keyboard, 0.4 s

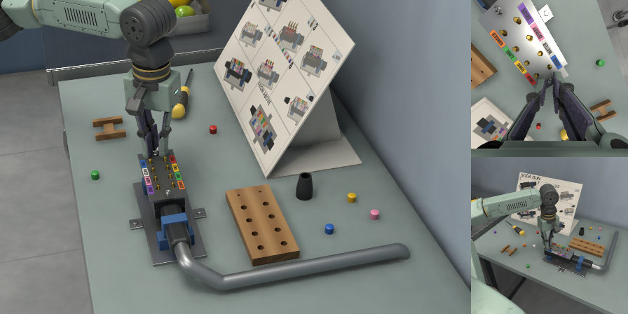R -138 818 1135, 0 100 0, -95 0 33, 12. Camera 905, 0 60 80, 100 0 0

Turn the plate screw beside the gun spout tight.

> d1 q2 x12
